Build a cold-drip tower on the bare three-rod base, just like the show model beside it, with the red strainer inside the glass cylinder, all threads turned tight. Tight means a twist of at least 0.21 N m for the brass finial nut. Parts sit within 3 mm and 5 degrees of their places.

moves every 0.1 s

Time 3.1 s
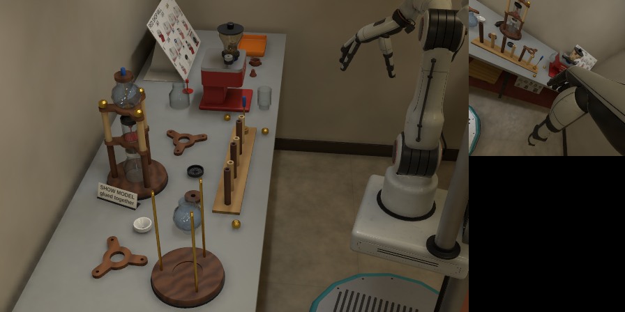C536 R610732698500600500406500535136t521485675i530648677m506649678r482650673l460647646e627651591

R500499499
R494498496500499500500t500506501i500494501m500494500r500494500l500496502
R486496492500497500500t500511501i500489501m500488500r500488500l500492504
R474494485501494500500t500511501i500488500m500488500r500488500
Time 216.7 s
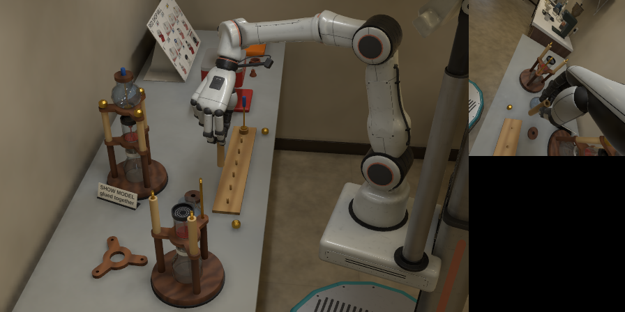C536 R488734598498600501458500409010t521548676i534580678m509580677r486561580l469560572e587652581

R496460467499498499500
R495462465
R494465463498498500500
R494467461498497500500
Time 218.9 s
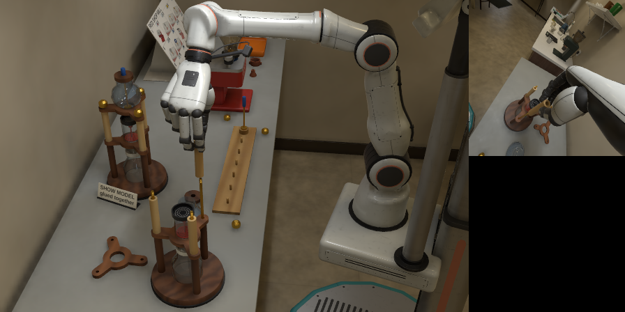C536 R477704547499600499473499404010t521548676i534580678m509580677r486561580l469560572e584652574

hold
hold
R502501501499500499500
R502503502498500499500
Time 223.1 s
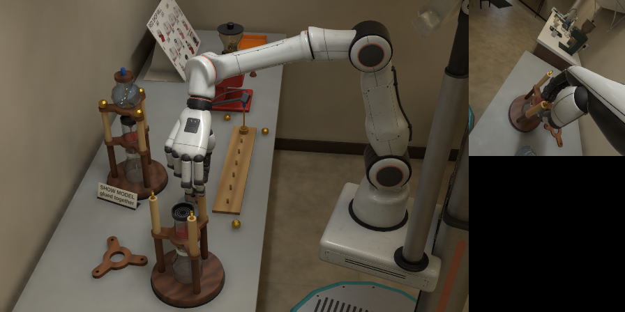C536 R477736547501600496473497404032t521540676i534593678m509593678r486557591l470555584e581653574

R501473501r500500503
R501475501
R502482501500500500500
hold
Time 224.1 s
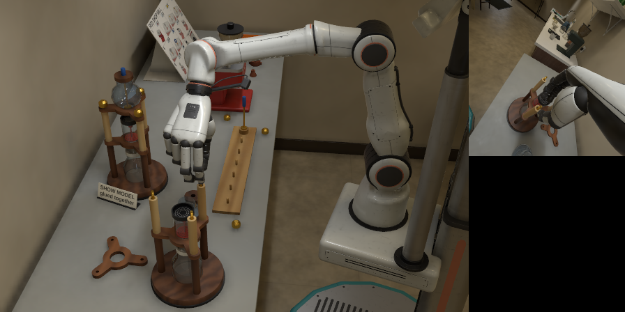C536 R477727548501600496473497404034t521538677i534595679m509592677r486557594l469555585e582653574

Rt500464502i494538501m499470455
Rt501455497i491538497m501478440
Rt500467495i492528495m502492459
Ri494515496m501499482
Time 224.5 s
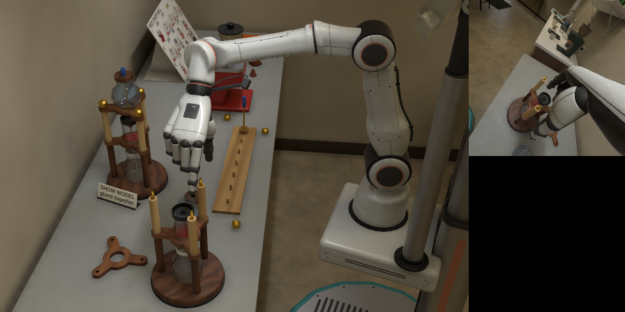C536 R477727548501600496473497404091t521490677i524643678m509561614r486557594l469555585e582653574

Rm500500493
Rm500501494
R500499500t501502501i500498501
R492498499t501508502i500492502
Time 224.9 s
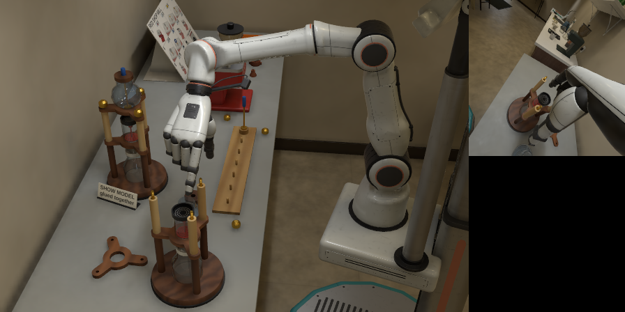C536 R477727548501600496473497404099t521485675i522648676m509562606r486557594l469555585e582653574

R481498498500499500500t500512502i500489502
R469502495500498500500t500513501i500490500
R459506493500498501500i500495498
R454511493500498501500
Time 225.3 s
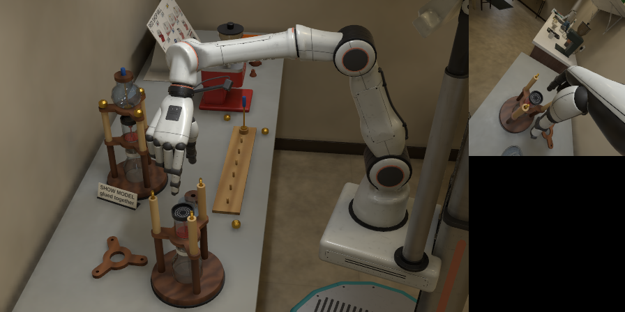C536 R464728545501600497475497403076t522500679i522631679m509562606r486557594l469555585e569657574

R454516495500497501500i500494499
R456522497t499502498
R458527499500499502500t499507499
R463532502500499502500t500502500i500495500m500500499r500500499l501500499
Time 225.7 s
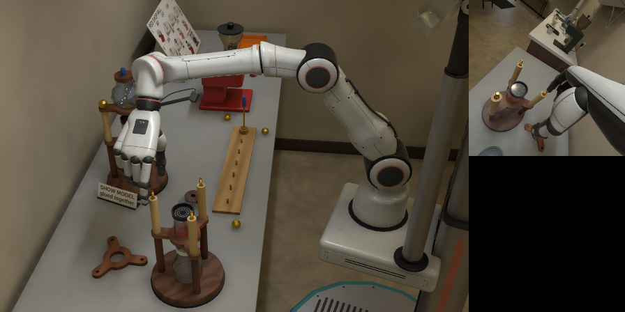C536 R444737543502600497478498402068t521504677i522626678m509562606r486557594l469555585e548670575

R467537505i499499500m500501500r499500500l501500500
R472541507501500502500t501500500m500500501
R475543508t500507500i500496500m500500499r500500499l500501499
R479545507t500500499i500501500m500499500r500500501l500501500
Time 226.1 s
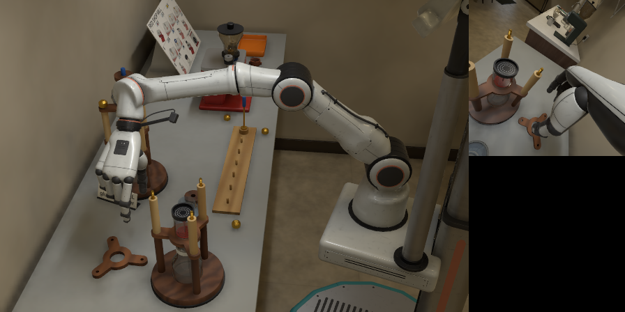C536 R431754545502600499479499402065t522507677i521623678m509562606r486557593l470555585e535683576

R480547508t499500500i500501500r500500501
R482547508t500501500i500503500m500500501r500500501l500500501
R483547508t500502500
R484546506501501502500
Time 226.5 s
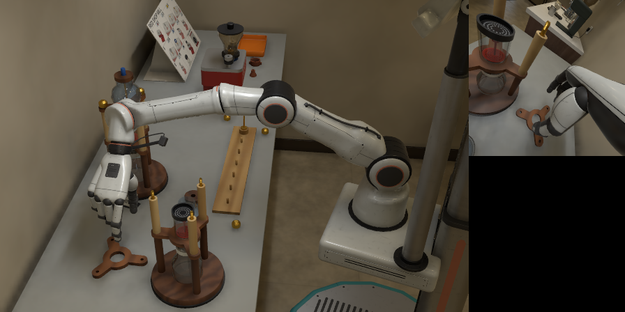C536 R423775548502600498479499402064t521508677i521624678m509562606r486557594l469556585e525697577

R484547505
R484545503500500502500
R486543503
R490533502500500502500
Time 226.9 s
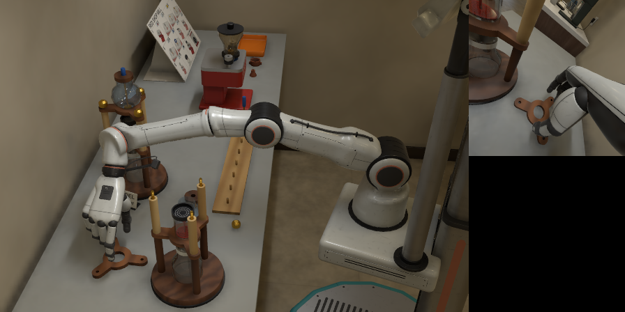C536 R416795549502600499479499402064t521508677i521624678m509562606r486557594l469556585e518714578

R494521501
R497509500
hold
R501499501
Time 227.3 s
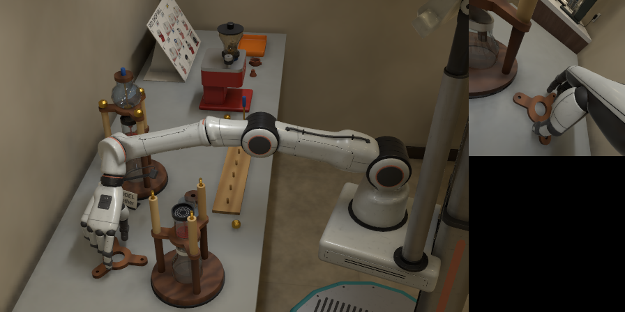C536 R413801549500600499479499402064t521508677i521624678m509562606r486557594l469556585e517720578

hold
hold
R502501501
R502503501500499501500
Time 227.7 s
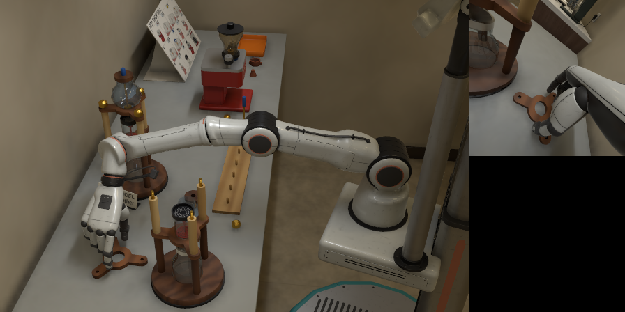C536 R414801550500600499479499402064t521508677i521624678m509562606r486557594l469556585e517719578

R502504501
R502504500
R501505500
R501505500
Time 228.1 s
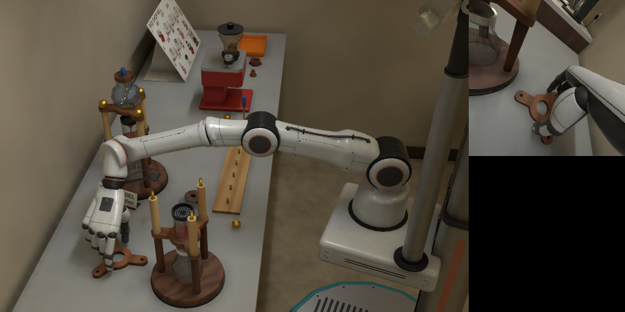C536 R414804550499600499479499402064t521508677i521624678m509562606r486557594l469556585e517720578

R502505501
R502504501
R501504501
R501504500
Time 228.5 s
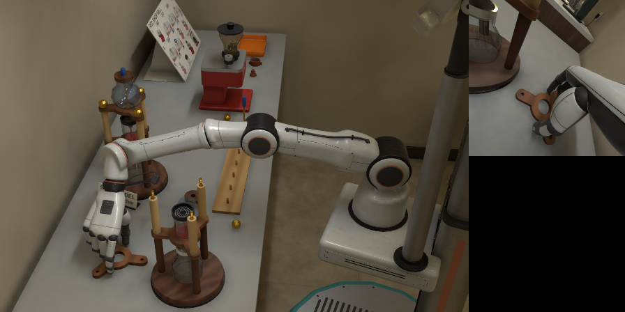C536 R414806550499600499479499402064t521508677i521624678m509562606r486557594l469556585e517721578

R501505500
R501503500
R502498501
hold
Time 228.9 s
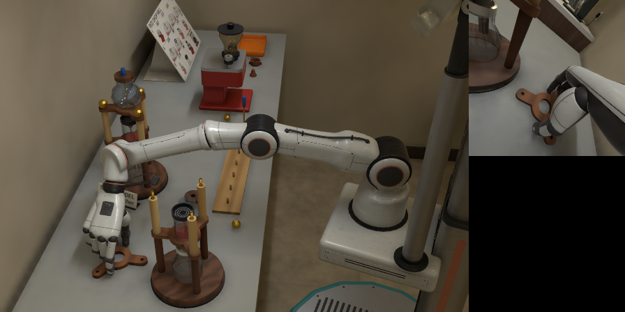C536 R414807550499600499479499402064t521508676i521625678m509562606r486557594l469556585e517721578

hold
R501499500
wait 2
R501500501
R501502501t500504500i500497500
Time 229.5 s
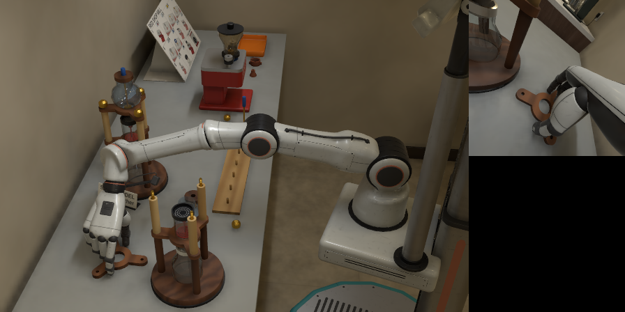C536 R414807550499600499479499402064t521508676i521625678m509562606r486557594l469556585e517721578

Rt500506500i500495500
hold
Rt500506500i500495500
R502502500t500506500i500495500
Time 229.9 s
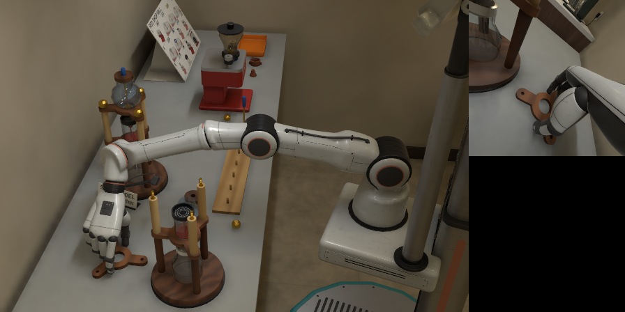C536 R413807550499600499479499402059t522511676i521621678m509562606r486557594l469556585e517722578

Ri500495500
Rt500506500i501494500
Rt500506500
Ri500495500
Rt500505500i500495500
Rt500503500i500498500
Rt501509500i501492500m500500497r500500497l501500497
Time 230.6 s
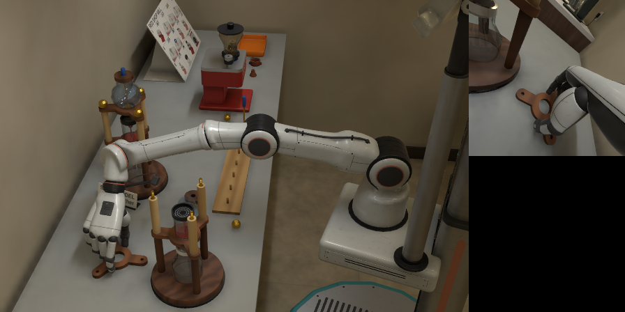C536 R414807550499600499479499402054t521514676i521616678m509562606r486557594l469556585e517721578

Rt501515499i501487499m500499495r500500496l501501496
Rt501517499i502485499r500500496
Rt500517499i501484499m500500495r500500496l501501496
Rm500500495r500500496
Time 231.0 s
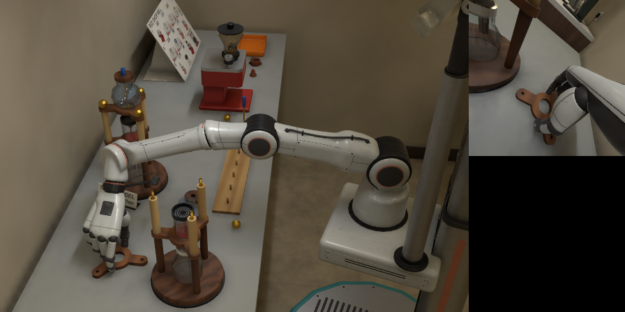C536 R414807550499600499479499402051t521516676i521615678m509561599r486557588l470557579e517721578

Rm500500496r500501496l501501497
Rt501517499m500500496r500501496l500501497
Rm500500496r500501496l500501497
Rm500500496r500501496l500501497
